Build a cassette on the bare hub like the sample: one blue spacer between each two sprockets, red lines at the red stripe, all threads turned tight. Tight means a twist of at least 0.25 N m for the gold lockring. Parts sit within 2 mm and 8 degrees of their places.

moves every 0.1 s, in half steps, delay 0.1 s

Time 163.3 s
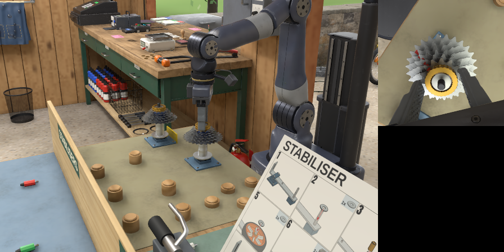C521 R510611535499600500500500400053e577531583

R500500502500440500500
R500498502500478500500
hold
R500500500500500500480
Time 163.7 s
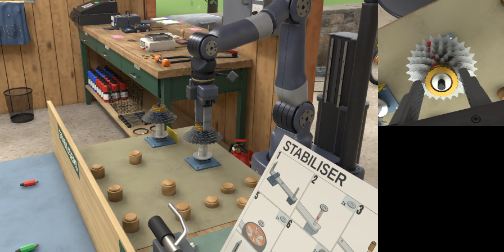C521 R510611535499600500537500407053e577531583

hold
hold
hold
R502498502500512500500
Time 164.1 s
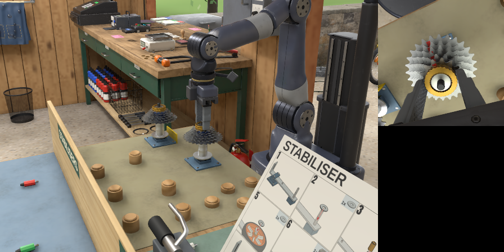C521 R510611535499600500537500407044e577531583

R502498502500552500500
R502498502500590500500
R500498502500608500500
R500498502500610500500
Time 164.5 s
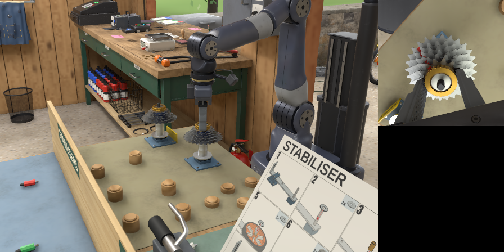C521 R510611535500600500491500400044e577531583

R500498502500608500500
R500498502500612500500
R500498502500610500500
R500498502500610502500
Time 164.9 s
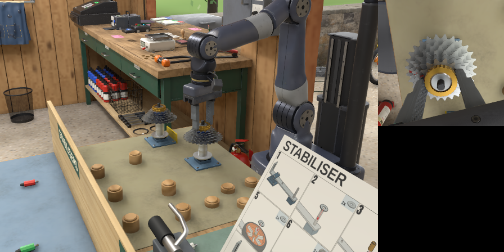C521 R510611535500600500421500439044e577531583

R500498502502610502500
R500498502502610500500
R500498502500610502500
R500498502500602502500
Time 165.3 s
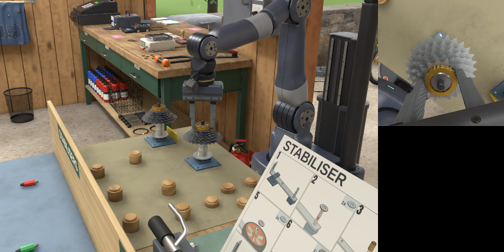C521 R510611535500600500401500516044e577531582

R500498502500578502500
R500498502500552502500
R500498502500540500500
R500498502502536500500
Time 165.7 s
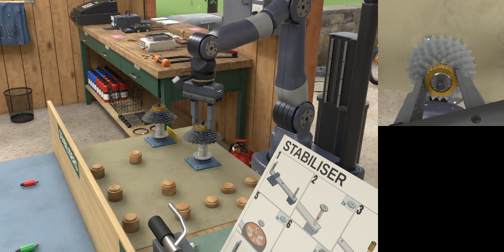C521 R510611535500600499421500561044e577531583

R500498502502536500500
R500498502500536502500
R500498502500536502500
R500498502502536500500
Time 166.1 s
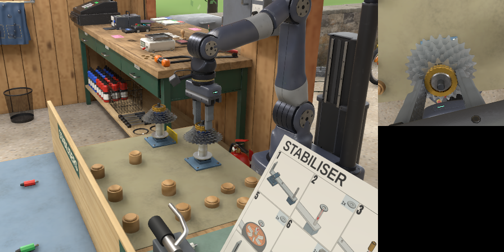C521 R510611535500600499443500582044e577531583

R500498502502536500500
R500498502502536500500
R500498502502536500500
R500498502502544500500
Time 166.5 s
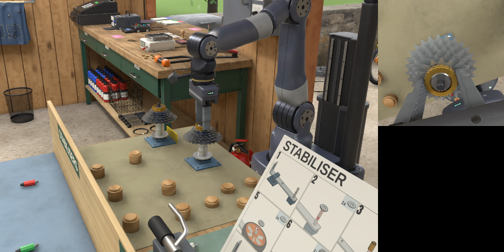C521 R510611535500600499468501595044e577531583

R500498502502570502500
R500498502502596502500
R500498502502606500500
R500498502502610500500
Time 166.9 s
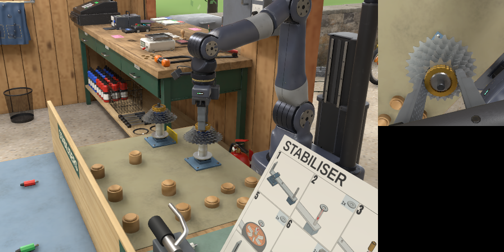C521 R510611535499600499524501597044e577531583

R500498502502610500500
R500498502500612500500
R500498502500610500500
R500498502500612500500
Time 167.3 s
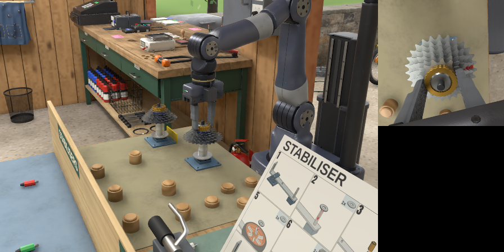C521 R510611535499600500588501548044e577531583

R500498502500610500500
R500498502500604500500
R500500502500468500500
hold
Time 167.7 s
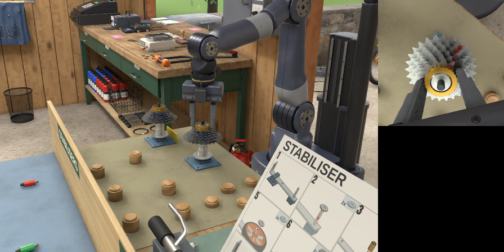C521 R510611535499600500598501483045e577531583

hold
hold
hold
R500500500500518500500
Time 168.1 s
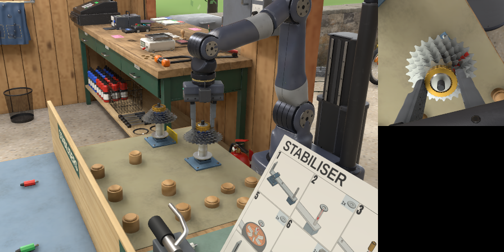C521 R510611535499600500599501513044e577531583

R500500500500532500500
R500500502500528500500
hold
hold
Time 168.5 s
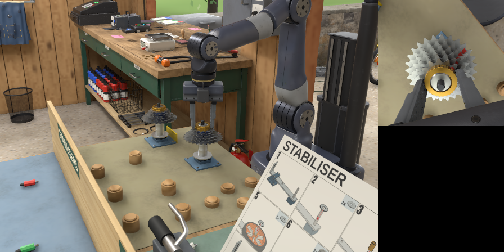C521 R510611535499600500600501500044e577531583

hold
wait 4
R500502502500506500519
hold
hold
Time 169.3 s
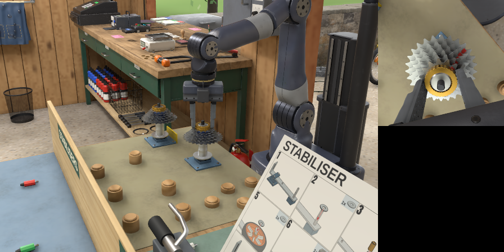C521 R510611535499600500600501498048e577531583

hold
hold
hold
R500490500
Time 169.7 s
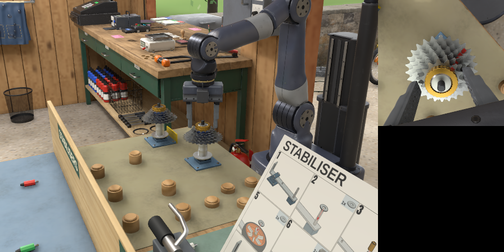C521 R510612535499600500600501497063e577531582

R500474500
R502462502496502501500
R502454502491508507500
R503452505486514512500
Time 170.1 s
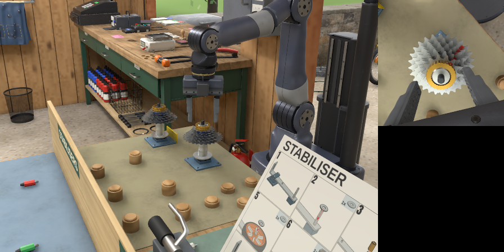C521 R510606535498600498600502495063e579531583

R507452507484520516500
R514458512479522517500
R520466515477524517500
R524472517479524517500
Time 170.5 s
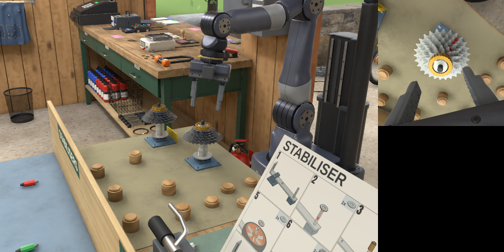C521 R512597536487598488598511482063e589530591

R526476520479522517500
R527478520479522517500
R527478522479522517500
R527480522481522518500
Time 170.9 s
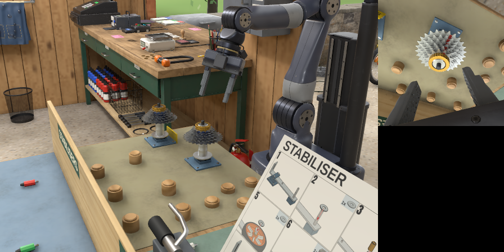C521 R518591541469592474590519460063e605532601

R526482520484518514500
R522484515486514510500
R516488512491510507500
R509494507495506505500
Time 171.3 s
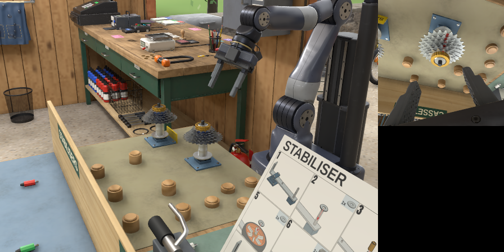C521 R524587545457584469582522447063e618537610

hold
R500500502
hold
hold
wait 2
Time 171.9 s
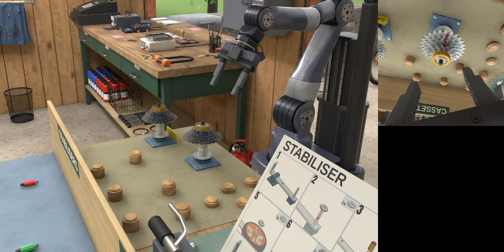C521 R524587545455583468580523445063e620539613

R498500498
hold
hold
hold
hold
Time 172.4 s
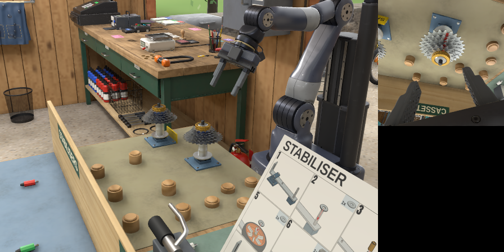C521 R524587545455583468580523445063e620539613

hold
hold
hold
hold
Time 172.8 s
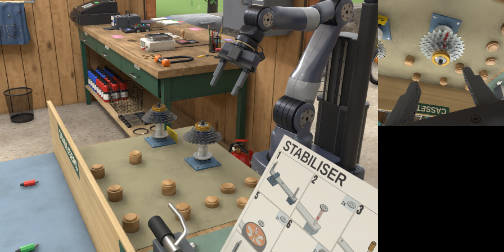C521 R524587545455583468580523445063e620539613

hold
hold
hold
hold
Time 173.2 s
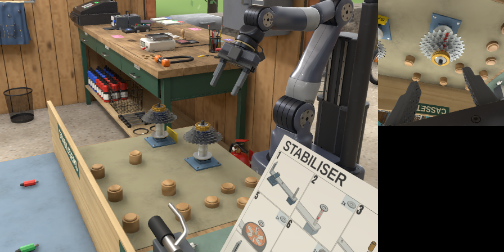C521 R524587545455583468580523445063e620539613

done
